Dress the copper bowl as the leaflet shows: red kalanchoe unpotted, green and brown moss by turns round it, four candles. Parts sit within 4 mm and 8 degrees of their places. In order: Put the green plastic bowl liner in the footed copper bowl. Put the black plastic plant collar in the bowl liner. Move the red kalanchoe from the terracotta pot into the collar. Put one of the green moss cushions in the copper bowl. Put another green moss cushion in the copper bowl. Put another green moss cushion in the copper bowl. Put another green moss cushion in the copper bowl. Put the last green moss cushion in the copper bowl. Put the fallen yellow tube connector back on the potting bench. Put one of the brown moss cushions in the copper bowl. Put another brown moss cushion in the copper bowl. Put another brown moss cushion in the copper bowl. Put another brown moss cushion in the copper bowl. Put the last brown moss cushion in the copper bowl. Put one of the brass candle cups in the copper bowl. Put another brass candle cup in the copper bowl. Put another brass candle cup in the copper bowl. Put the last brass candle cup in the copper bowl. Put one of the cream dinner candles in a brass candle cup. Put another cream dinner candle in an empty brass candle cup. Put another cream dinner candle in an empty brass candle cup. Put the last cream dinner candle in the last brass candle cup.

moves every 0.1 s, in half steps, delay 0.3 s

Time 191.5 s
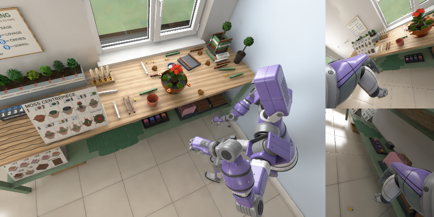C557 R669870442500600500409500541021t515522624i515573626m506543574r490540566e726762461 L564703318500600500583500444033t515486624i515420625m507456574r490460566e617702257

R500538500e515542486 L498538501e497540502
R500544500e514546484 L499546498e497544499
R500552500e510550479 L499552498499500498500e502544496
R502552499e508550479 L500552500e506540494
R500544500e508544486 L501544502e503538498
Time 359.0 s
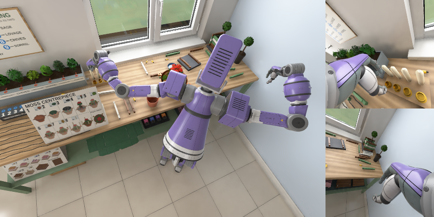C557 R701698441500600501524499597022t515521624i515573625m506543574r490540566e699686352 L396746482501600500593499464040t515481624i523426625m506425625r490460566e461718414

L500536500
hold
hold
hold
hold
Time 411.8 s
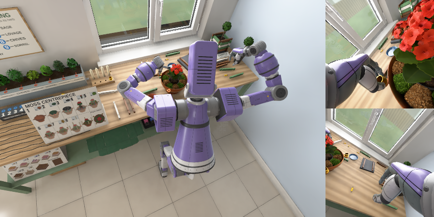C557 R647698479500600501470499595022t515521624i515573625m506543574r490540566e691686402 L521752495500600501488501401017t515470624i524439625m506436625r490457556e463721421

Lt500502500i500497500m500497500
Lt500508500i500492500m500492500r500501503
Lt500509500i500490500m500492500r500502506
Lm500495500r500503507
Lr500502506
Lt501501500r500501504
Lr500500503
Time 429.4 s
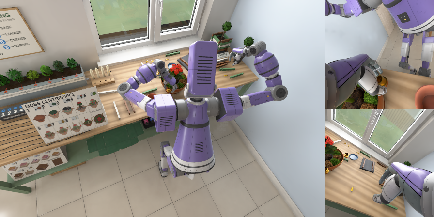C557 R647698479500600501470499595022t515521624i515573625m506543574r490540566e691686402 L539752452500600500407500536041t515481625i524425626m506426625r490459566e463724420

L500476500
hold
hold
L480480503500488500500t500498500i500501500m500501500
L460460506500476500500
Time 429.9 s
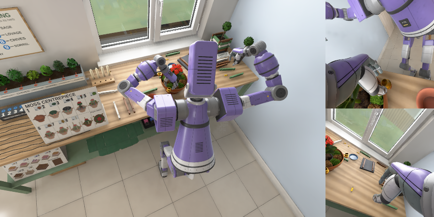C557 R647698479500600501470499595022t515521624i515573625m506543574r490540566e691686402 L539743452500600500407500536041t515481625i524425626m506426625r490459566e464720422

L448450508500470500500
L442448510500466500500
L440456512500464500500
L440468510500464500500
L440480510500464500500e466478447
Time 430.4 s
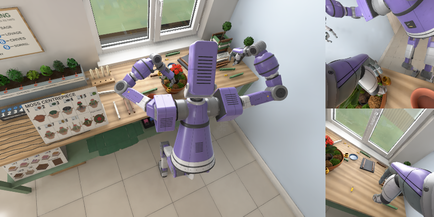C557 R646698479500600501470499595022t515521624i515573625m506543574r490540566e691686402 L531736454500600500402500522038t515480625i524426626m506426625r490459566e459717417

L440490512500464500500
L440496512500464500500
L438500512500462500500
L438500510500462502500
L440500510500464502500
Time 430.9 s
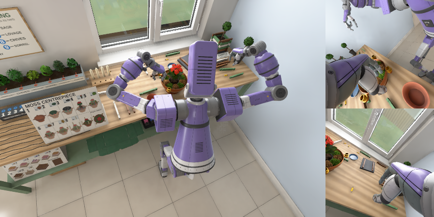C557 R647698479500600501470499595022t515521624i515573625m506543574r490540566e691686402 L515728456500600500401500488038t515480625i524426626m506426625r490459566e450711404

L440500512500464500500
L440500512502464500500
L440500510502464500500
L440502510500464500500
L442504510500464500500
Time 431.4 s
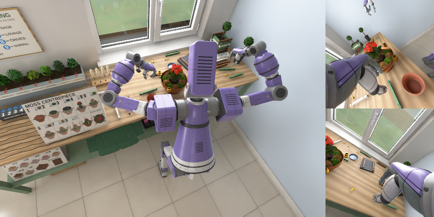C557 R647698479500600501470499595022t515521624i515573625m506543574r490540566e691686402 L498728459500600500411500454038t515480625i524426626m506426625r490459566e445708391

L440508512500464502500
L440520512500464502500
L440534510500464500500
L440544510500464500500
L442550510502466500500
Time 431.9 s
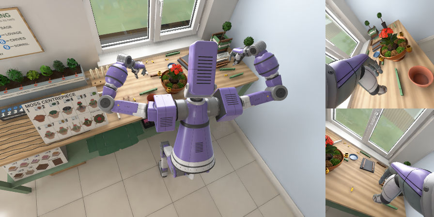C557 R647698479500600501470499595022t515521624i515573625m506543574r490540566e691686402 L481729462500600500432500427038t515480625i524426626m506426625r490459566e443706380

L450548508502470500500
L464536507500478502500
L480520503500488502500
L494506502
hold
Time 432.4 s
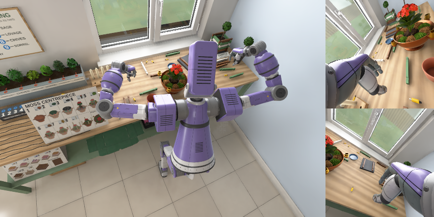C557 R646698479500600501470499595022t515521624i515573625m506543574r490540566e691686402 L466740465501600500459501409038t515480625i524426626m506426625r490459566e443705372

L502500500500500500500
hold
L500500500 B501500500
B509502499
B523506499
B534509498
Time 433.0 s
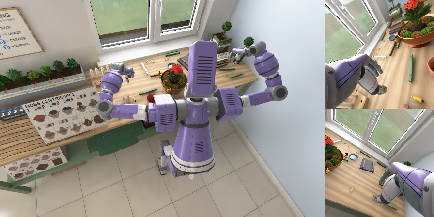C557 R647698479500600501470499595022t515521624i515573625m506543574r490540566e691686402 L463743465500600500464500407038t515480625i524426626m506426625r490459566e443705371

B534509498
B523506499
hold
hold
hold
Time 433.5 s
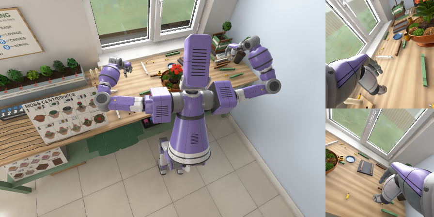C557 R641698493500600500471500596022t515521624i515573625m506543574r490540566e686686413 L458744480500600500463500407038t515480625i524426626m506426625r490459566e438705383

hold
hold
hold
hold
hold
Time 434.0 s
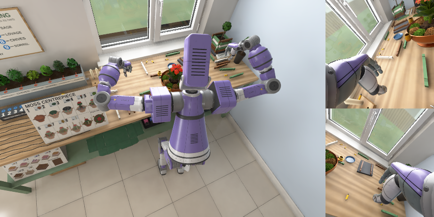C557 R641698492500600501471499596022t515521624i515573625m506543574r490540566e685686415 L458743479500600500463500407038t515480625i524426626m506426625r490459566e437705385

hold
L480500503500488500500
L460500507500476500500
L448500510500468500500
L442502512500466500500
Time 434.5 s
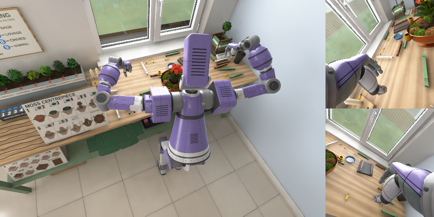C557 R641698492500600501471499596022t515521624i515573625m506543574r490540566e685686415 L458743479500600500464500407038t515480625i524426626m506426625r490459566e437705385

L440502510500464500500
L440500510500462500500
L440500512500464502500
L440500512500464502500
L440500512500464500500
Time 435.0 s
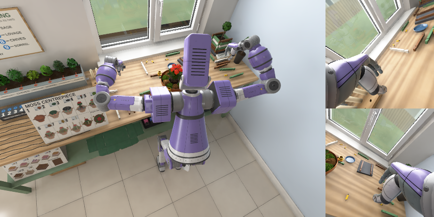C557 R641698492500600501471499596022t515521624i515573625m506543574r490540566e685686415 L442743482500600500495500400038t515480625i524426626m506426625r490459566e437704384

L440500510500464500500
L440500512500462502500
L440502512500462502500
L440502512500464502500
L440500510500464502500
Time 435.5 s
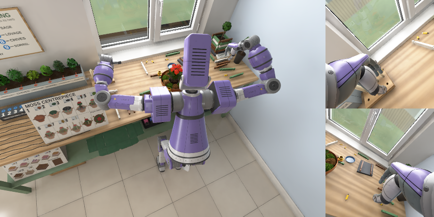C557 R641698492500600501471499596022t515521624i515573625m506543574r490540566e685686415 L426743485501600500529500404038t515480625i524426626m506426625r490459566e437706387

L440500512502464502500
L440502512500464502500
L440502510500464500500
L440500512500462500500e509500542
L440500512500464502500
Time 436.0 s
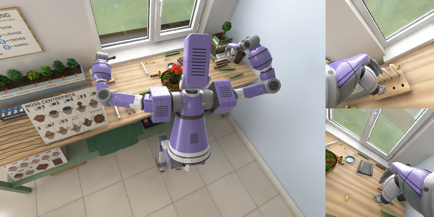C557 R641698492500600501471499596022t515521624i515573625m506543574r490540566e685686415 L409744488500600500560500420038t515480625i524426626m506426625r490459566e438709395

L438500512500464502500
L440502512500464502500
L442500512500464502500
L450500510500470502500
L464500507500478502500
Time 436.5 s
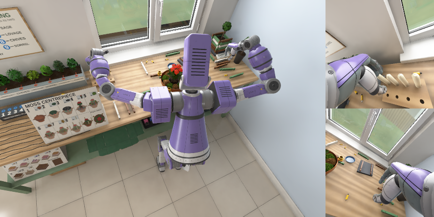C557 R641698492500600501471499596022t515521624i515573625m506543574r490540566e685686415 L392744491501600500584499445038t515480625i524426626m506426625r490459566e440710407

L480500505500488502500
hold
hold
hold
L500534498500500502500
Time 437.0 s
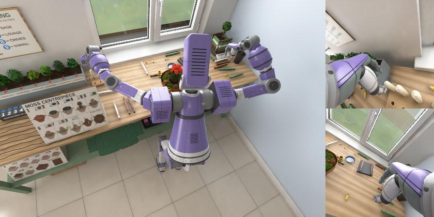C557 R641698492500600501471499596022t515521624i515573625m506543574r490540566e685686415 L382744493501600500593499464038t515480625i524426626m506426625r490459566e446708421

L502568498
L502574500
L500560500
L500536500
hold
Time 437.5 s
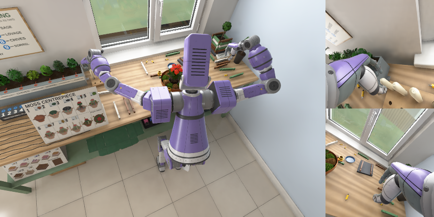C557 R641698492500600501471499596022t515521624i515573625m506543574r490540566e685686415 L383753493500600500593500464038t515480625i524426626m506426625r490459566e446711420

hold
hold
Lt500494500i500506500m500505500
hold
Lt500494500i500506500m500505500
Lt500494500i500506500m500505500
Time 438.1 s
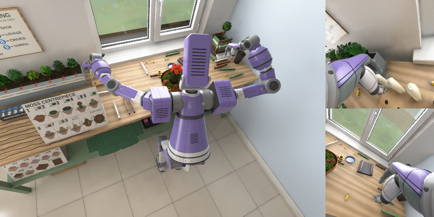C557 R641698492500600501471499596022t515521624i515573625m506543574r490540566e685686415 L383760493500600500593500464038t515479625i524426626m506427625r490459566e446715420

Lt500494500i500506500m500505500
Lt500495500i500506500m500505500
Lt500494500i500506500m500505500
Lt499494500i500506500m500505500
Lt499499499i500501499m500506499
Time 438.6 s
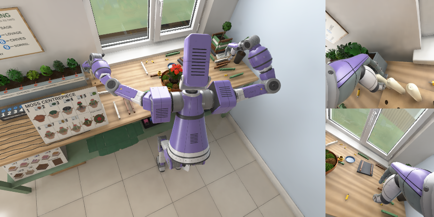C557 R641698492500600501471499596022t515521624i515573625m506543574r490540566e685686415 L383760493500600500593500464019t516470625i524437626m506435625r490459566e446715420

Lt500494498i499503499m500502499
Lt501489496i499504498m500503498r500500498
Lt502488497r500500497
hold
Lm500504498r500500497
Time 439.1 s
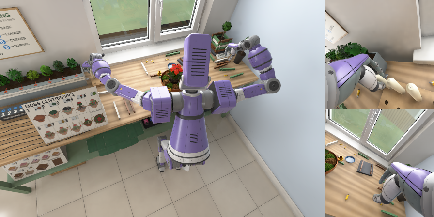C557 R641698492500600501471499596022t515521624i515573625m506543574r490540566e685686415 L382760493500600500593500464014t515469625i524440626m506439626r490459566e446715420

Li499505499r500500497
hold
Li499506498m499505498r500500497
L500486500t501490497
L500460500r500499497
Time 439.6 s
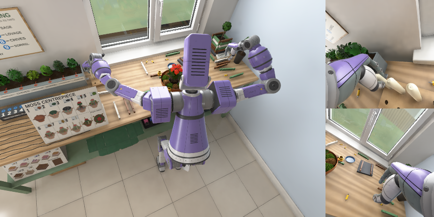C557 R641698492500600501471499596022t515521624i515573625m506543574r490540566e685686415 L382760493500600500593500464013t515467625i524439626m507438625r490459561e446715420

L504442498t501489497m500505498
L508440496r500499498
L518440491500504500500r500499498
L535442483500508500500
L553442472498512500500t502488496i498506498m500506498r500499499e474482441
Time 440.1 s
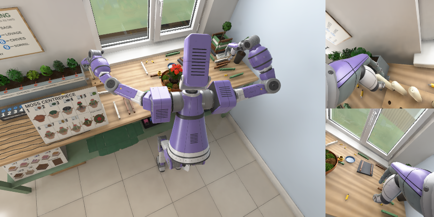C557 R641698492500600501471499596022t515521624i515573625m506543574r490540566e685686415 L383751492500600500593500464012t515467625i524440625m506438625r490458557e445712419

L571442462498516498500t502487496
L581446459500518498500
L583446459500518498500i499507498
L585446459498518498500
L585450463498518498500
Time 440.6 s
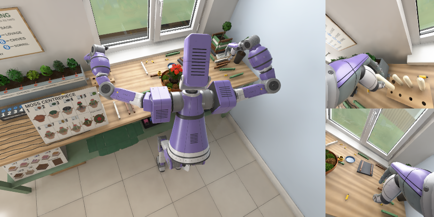C557 R641698492500600501471499596022t515521624i515573625m506543574r490540566e685686415 L396735486499600500589501455012t515467625i524440625m506438625r490457556e440708407

L589460469498520498500
L595470479498524498500
L602482487498526496500
L606492496498528496500
L606498500500530498500
